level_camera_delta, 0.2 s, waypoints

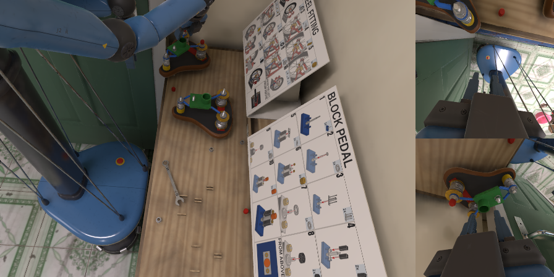R -13 690 865, -22 91 34, -84 0 -55, 42. L -189 741 753, 0 100 0, -3 0 -100, 28. Base. Camera 865, 9 85 52, 99 -11 0

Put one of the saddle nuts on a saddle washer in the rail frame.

R500504501501500500500 L500500499 B500500500
